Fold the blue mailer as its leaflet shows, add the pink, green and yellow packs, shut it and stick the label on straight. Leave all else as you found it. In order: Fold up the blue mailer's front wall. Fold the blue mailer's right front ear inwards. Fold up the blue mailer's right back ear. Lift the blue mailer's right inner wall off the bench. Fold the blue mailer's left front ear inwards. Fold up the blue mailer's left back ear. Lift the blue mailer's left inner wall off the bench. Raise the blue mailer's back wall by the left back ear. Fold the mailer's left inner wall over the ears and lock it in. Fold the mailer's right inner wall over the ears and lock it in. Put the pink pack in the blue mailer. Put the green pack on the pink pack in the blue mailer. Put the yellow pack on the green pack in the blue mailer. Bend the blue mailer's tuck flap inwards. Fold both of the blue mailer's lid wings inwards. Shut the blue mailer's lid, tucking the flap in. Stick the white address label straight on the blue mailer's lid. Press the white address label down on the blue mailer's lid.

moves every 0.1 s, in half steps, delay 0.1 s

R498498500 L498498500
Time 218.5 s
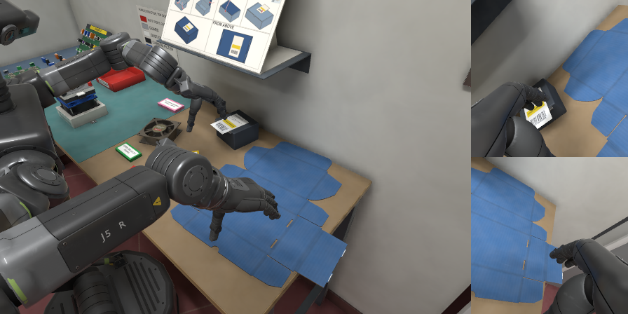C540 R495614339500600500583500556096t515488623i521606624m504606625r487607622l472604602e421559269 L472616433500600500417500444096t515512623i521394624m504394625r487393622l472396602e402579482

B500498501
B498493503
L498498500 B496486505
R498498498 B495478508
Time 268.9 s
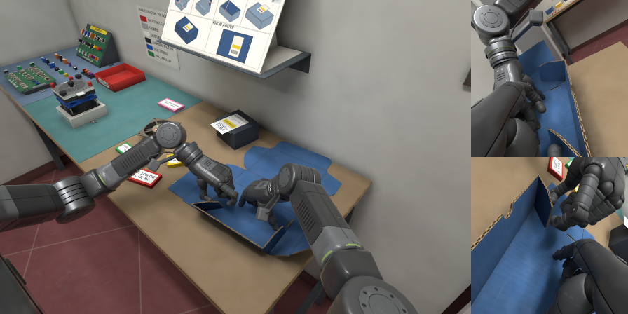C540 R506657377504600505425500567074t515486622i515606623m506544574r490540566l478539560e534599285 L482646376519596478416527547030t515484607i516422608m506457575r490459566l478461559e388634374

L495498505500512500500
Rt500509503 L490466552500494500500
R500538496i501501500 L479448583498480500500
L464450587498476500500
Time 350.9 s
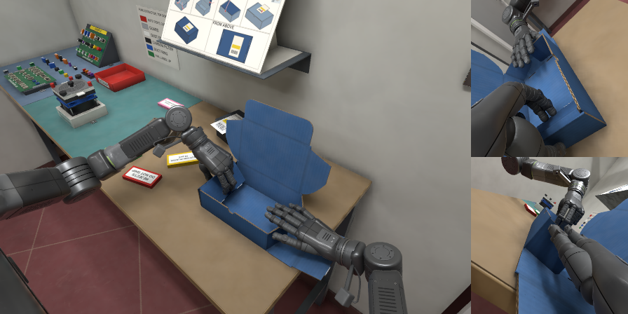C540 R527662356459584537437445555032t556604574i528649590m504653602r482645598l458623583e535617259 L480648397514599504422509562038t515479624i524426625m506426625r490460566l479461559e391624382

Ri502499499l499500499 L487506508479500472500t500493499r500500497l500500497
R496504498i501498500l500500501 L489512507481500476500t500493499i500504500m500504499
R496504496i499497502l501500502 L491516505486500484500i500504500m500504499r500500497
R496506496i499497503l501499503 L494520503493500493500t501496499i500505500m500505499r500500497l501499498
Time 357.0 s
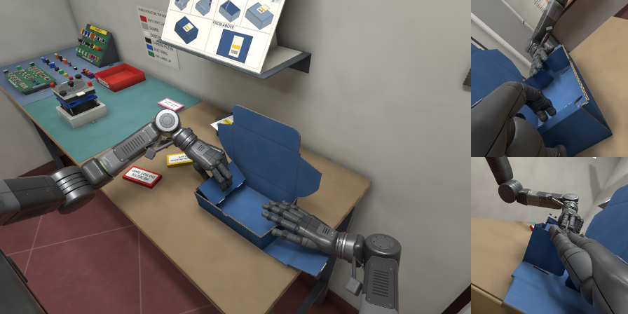C540 R522659356440576524440437550029t556604574i527643598m504653602r482645598l461625583e532618271 L479647398532594489426532559039t515481624i523427625m506427624r490460563l479461557e387629379

Ri500501498l498496505 Lt499497500i501500500m500499501r500500497l500500498
Ri500502498l499495505 Lt499499499i500499500m500498500r500500497l500500498
Li500498500r500499499
Lt499498499m500498500l500499500
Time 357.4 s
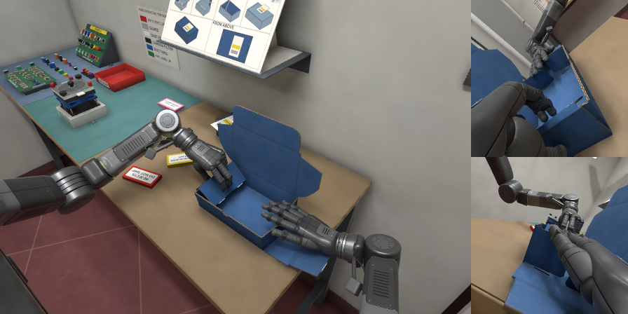C540 R522659356440576524440437550029t556604574i526642599m504653602r482645598l460625583e532618271 L479647397532594489426532559042t515483624i524426625m506427625r490460560l479461554e387629379

Rl499495505 Lt499499500r499499501l500500501
Ri501501498l499495505 Lr499500502l500500502
Rl499495506 Lt499499500r500500502l500500502
Rl499495505 Lr500500502l500500502
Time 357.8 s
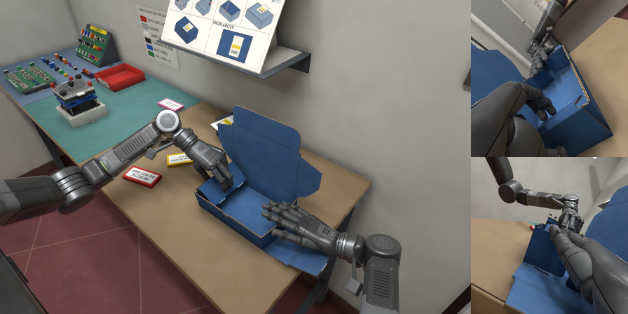C540 R522659355440576524440437550030t556604574i526644597m504653602r482645598l460622585e532618271 L480647397533594489426533559045t515485624i524425625m506425625r490459560l479460555e387629378

R498508498i500501498 Lt500499500m500499500r500500502
R496512500500506496500l499495505 Lr500500502l501501502
R495516505505512491500l499495505e508504469
R495518505507516489500e508508463 Lr500500501
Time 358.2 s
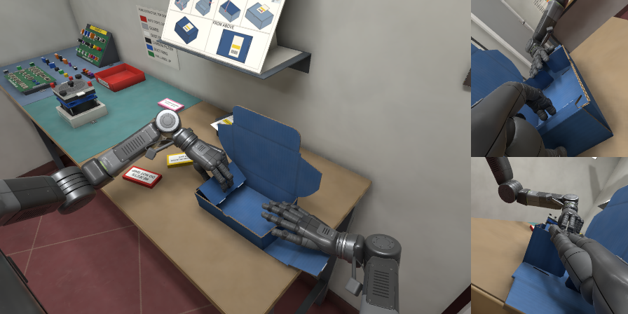C540 R522659356441576526440437550029t556604574i527642600m504653602r482645598l460622586e532618270 L480647397533594489426533559046t515485624i524425625m506424625r490459563l478460557e387629378

R497518506507516489500i500502497
R499520508505514489500 Lr500500501
R499520510505512487500i501501498
R499522510503508488500i502501497
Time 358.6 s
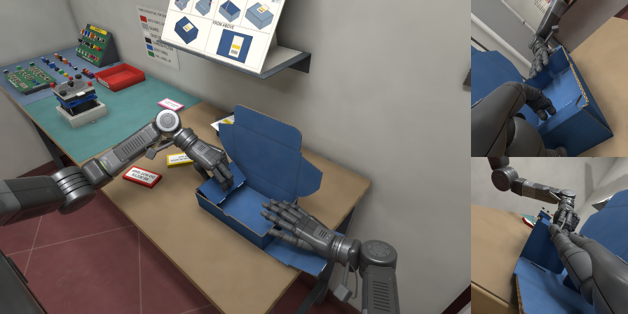C540 R522660358449578537441437551029t556604573i525643598m504653602r482645598l460621586e533619264 L480647397533594489426533559046t515485624i524425625m506424625r490459564l479461558e387629379

R499522508501508490500t499499502i502501497
R499522506i502501497l499496504 Lt500499500
Ri502501497
Rt498500503i502501496l498496505
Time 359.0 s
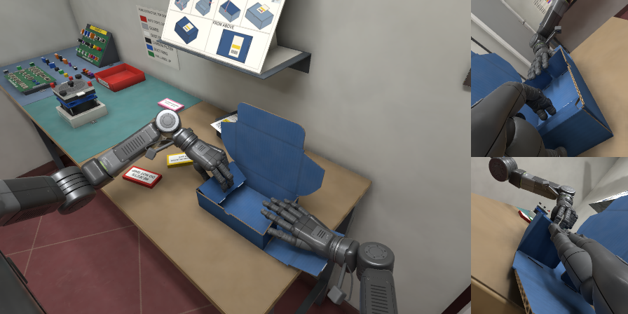C540 R523661360455578543440438550029t557604573i526643598m504653602r482645598l461622586e533620262 L480647397533594489426533559046t515485624i523425625m506424625r490459565l479461558e387629379

Ri503501496
Rt497500502i502499498l498496505
Rt496501501i500500499l498494507
Rt495501501i499501501
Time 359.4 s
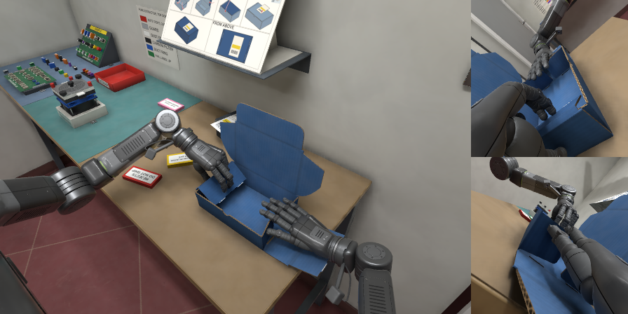C540 R523662360456578544439438550030t556603575i528644594m504653602r482645598l460625582e533620262 L479647397533594489426533559046t515486624i523425625m506424625r490459565l479461558e387630379

Rt499500500l498492508
Ri499499502l498492509
Rt503500499
Ri499498503l498493508
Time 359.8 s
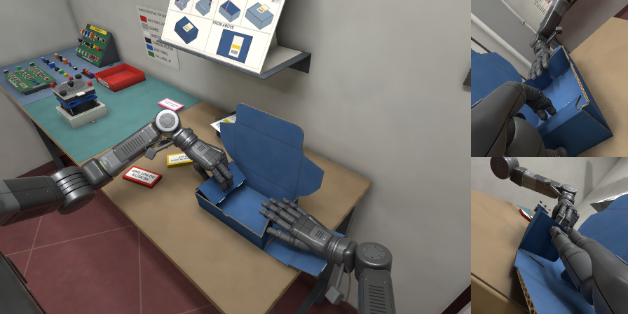C540 R523662360456579544439438550030t553604576i527645595m504653602r482645598l460624583e533620262 L479647397533594489426533559047t515486624i523425625m506424625r490459565l479461558e387629379

R500510496490500503500t502500499i499498502
R501496494485494508500t501500499i500498503l498491509
R503482490479488512500
R507470487476484517500i500500501l498492508
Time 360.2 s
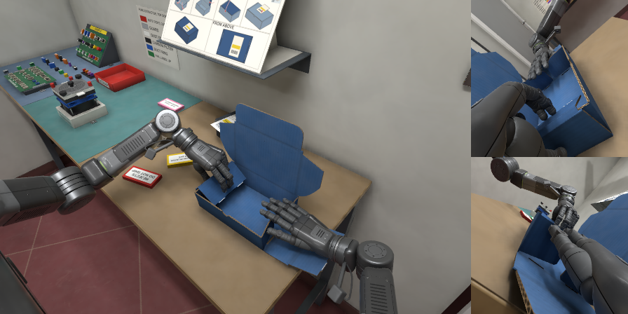C540 R523660360454579540439439550029t555604575i526643598m504653602r482645598l460622587e533620262 L479647397533594489426533559047t515486624i523425625m506424625r490459565l479461558e387630379

R506468485476484517500i500501499l499495504
R504472485480486514500l500496503
R499480488487488512500i500502497l500500499
Ri500502498l501503497
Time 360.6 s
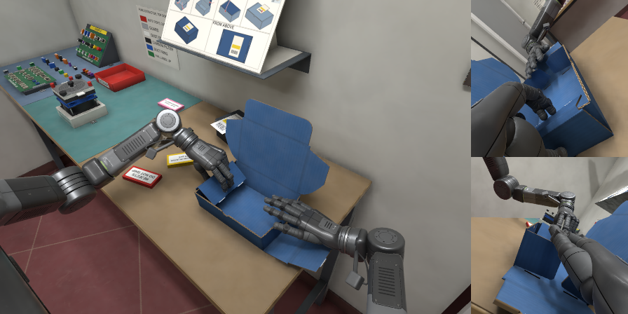C540 R524655357443578525440440552029t555604574i526642599m504653602r482645598l458615592e534616268 L480647397533594489426533559047t515486624i524424625m506424625r490459565l479461558e387630379

R498492496l502506494
R498496498498500500500l502506495
Ri500501498
hold
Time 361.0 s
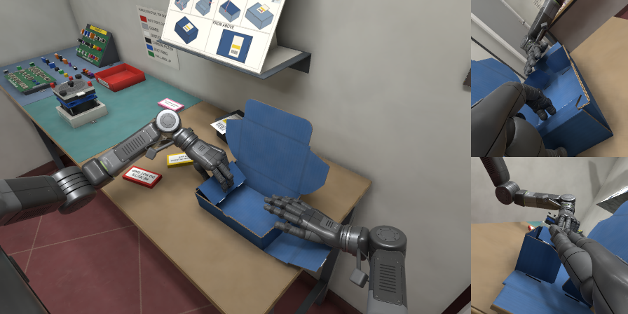C540 R523654356441578522440439552030t555604574i527644597m504653602r482645598l460622586e534615270 L480647397533594489426533559047t515486624i524424625m506424625r490459565l479461558e387630379

Ri501500500
R502500496498500498500i500499501
R507502491496500498500
R507506489
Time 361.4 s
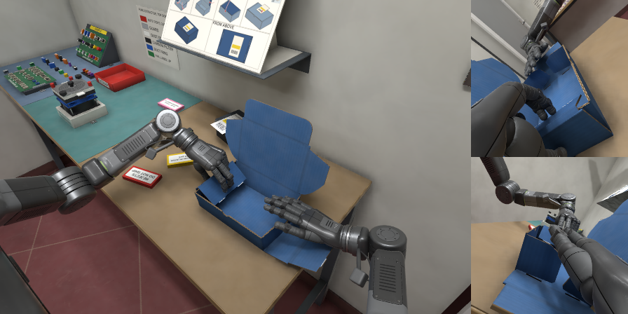C540 R524655356441578521440440553030t555604574i527644597m504653602r482645598l460623585e534615270 L480647397533594489426533559047t515486624i524424625m506424625r490459565l479461558e387630379

R503510494
R494512497
R488510497l500500499
R485512496
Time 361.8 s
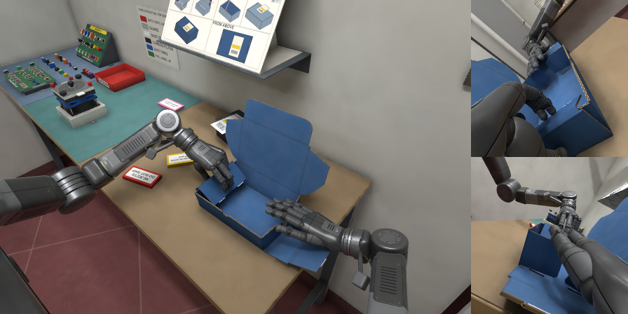C540 R524656355441578521440441554029t555604574i527643597m504653602r482645598l460624584e534615270 L480647397533594489426533559047t515486624i524424625m506424625r490459565l479461558e387630379

R483512494l500499501
R483512494e502502496
R485512492l500498503
R491512493500500496500l500498502
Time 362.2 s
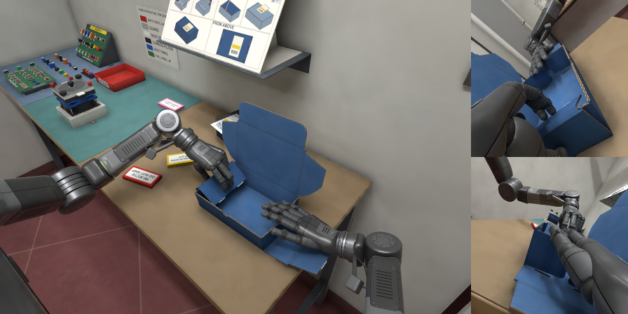C540 R522658354441578521440441553029t555604574i527643597m504653602r482645598l460625582e534616268 L480647397533594489426533559047t515486624i524424625m506424625r490459565l479461558e387630379

R498512496503500492500l500498503
R502510502505500487500l500497503
R504508504505500487500l500496505
R504508504503500488500
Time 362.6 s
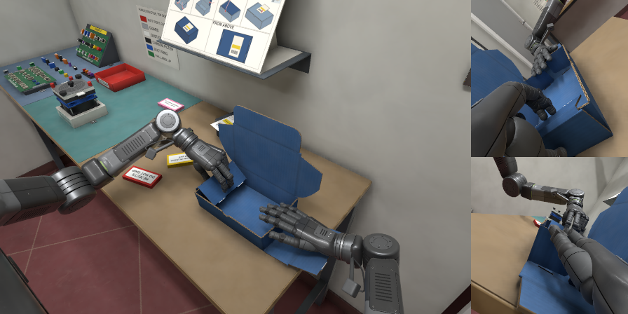C540 R522660354446581524436442551029t555604574i527643597m504653602r482645598l461625582e534616266 L480647397533594489426533559047t515486624i523424625m506424625r490459565l479461558e387629378

R505508505503502490500l499497504
R505508505503502492500
R505510507503504494500l499496505
R503510506502504496500l498495506
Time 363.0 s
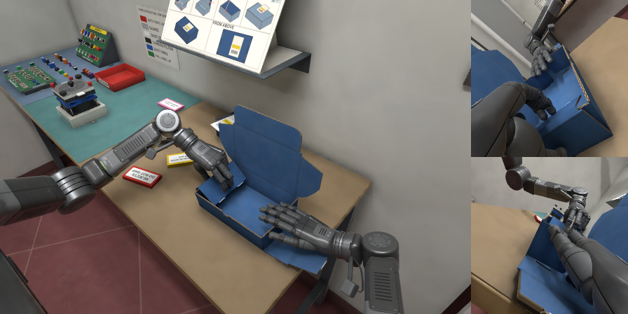C540 R523660355451583528433444549030t555604574i527644596m504653602r482645598l461625583e535616266 L480647397533594489426533559047t514486624i523424625m506424625r490459565l479461558e387629378

hold
hold
R502514498496502498500l497496505
R500520500498502498500
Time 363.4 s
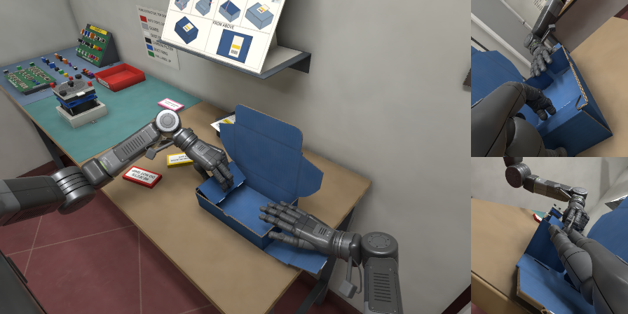C540 R523661356453583530433444548030t555604574i527644596m504653602r482645598l461625583e534616265 L480647397533594489426533559047t514486624i523424625m506424625r490459565l479461558e387629378

R502522500498504498500
R502524502496504498500l497494506
R504524502496504496500i501498502
R502524504496504496500i502498503l496493507
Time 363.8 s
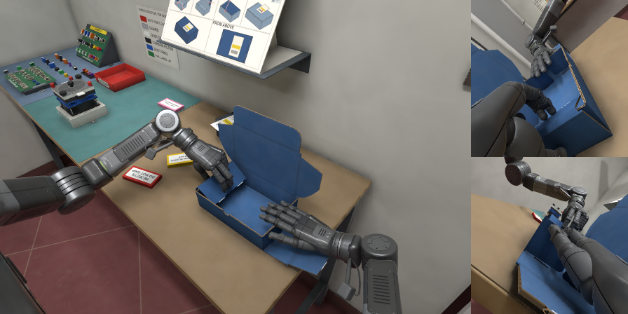C540 R523661357455582534432443547030t555604574i526645595m504653602r482645598l461626582e534617265 L479647397533594489426533559047t514486624i523424625m506424625r490459565l479461558e387629378

R502526502i502498503l496492508
Rl495492508
R502526498i502497504l495492507
Rl494493506
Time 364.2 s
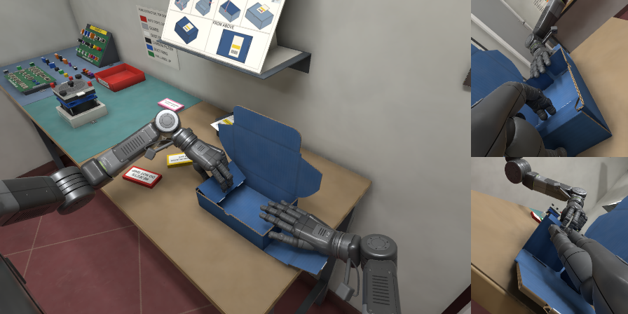C540 R524661358456582536432443546030t556604574i526645595m504653602r482645598l462624584e534618265 L479647397533594489426533559047t514486624i523424625m506424625r490459565l479461558e387629378

Rl494491507
Ri503498503l493493505
Rl493493505 L500500502t500496500m500501500
R502528498l493494503 L495502505500502500500t501491499i500503500m500503500r500500499l500499499
R502528498i503496505 L489502507500504500500t501490499r500500497l500500498
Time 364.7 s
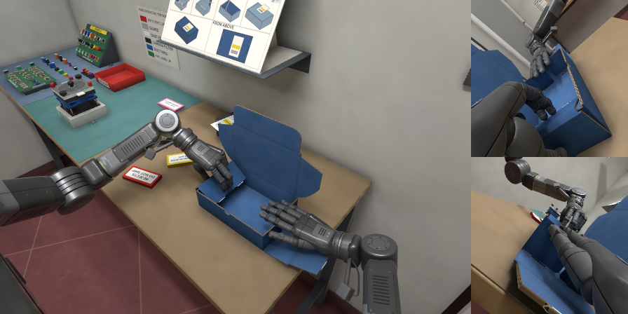C540 R524661358456582537432443546031t556604574i526646594m504653602r482645598l460624585e534618265 L479647397533594489426533559047t514486624i523424625m506424625r490459565l479461558e387629378

R502526500i504495505l495496501 L487502508i500504500m500503500
L491500505t501492499i500505499m500504499r500500497l501500498
R498520496i504495505l497495504 L493502505i500507499m500505499r500500497l501499498
Ri503495505 L493502505t500496500i500507499m500506499l501499498
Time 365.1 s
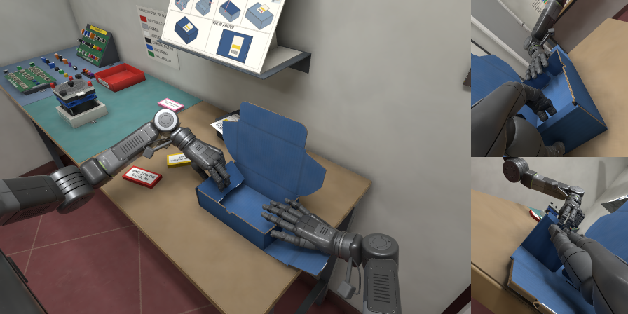C540 R525662359456582535433443548030t556604574i527645596m504653602r482645598l456623582e534617266 L478647398533594488427533560036t515478623i524426625m506427625r490459562l479461556e386629379

Ri503496503l498495505 L493504505r500500497l500500498
Ri503495504l500496505 L493506505t501495500r500499497l500500498
Ri503496503l501496506 L493512505t501495499i499506499m500504499
Ri503497502 L495514505t501495499m500505499l500499499
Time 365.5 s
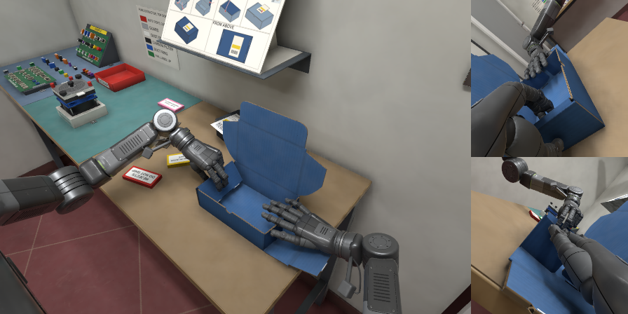C540 R525661359455582535433443548029t556604574i527643598m504653602r482645598l455622582e534617267 L477648399533594489427533560029t515473623i524430625m506430624r490459558l479460553e385629379

Ri503498500l502495507 L495514505502500502500t500496499i499506499r499499499l500499499
Ri503499499 L495516505502500504500t500500501i500504500m500503500r499499499
Ri503500498l502495507 L493520507503500506500t500498500i500504500m500504500l500499499
Ri503501497l503495507 L493522507503498508500
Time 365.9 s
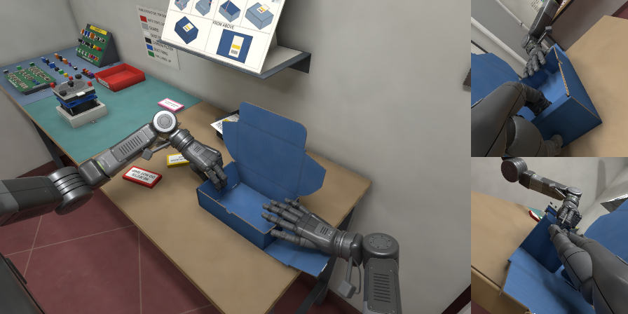C540 R525661359455582535433443548029t556604574i527643598m504653602r482645598l457623583e534617267 L476649399533594490427532561022t516469623i523433625m506432624r490457557l478459552e385630379

Ri503501496l503495507 L493526505t500496499i499506499m500505499r500500499
Ri502501497l503494508 L495528505501498508500t500496499m500505499
Ri502501495l502492509 Li499505499
Ri500501497l500491510 L493526505499500508500t500496499i500504499m500504499
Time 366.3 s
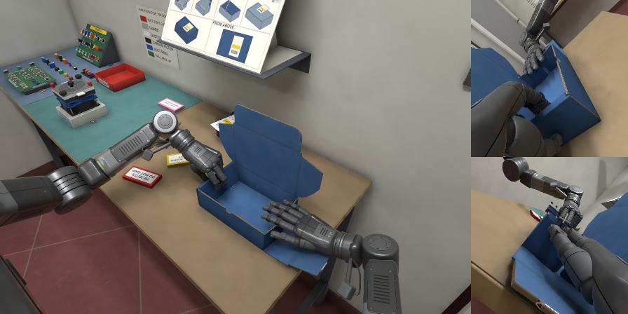C540 R525662358456583535433444548030t556604574i529644595m504653602r482645598l461626582e534617266 L476650399531595493427529562017t516467623i523436625m506435625r490456557l478458551e385629379

Ri498500502l500490511
Ri498498504 L493526505499498506500i500504499
Ri498498504l500490510 Lm500503499
hold
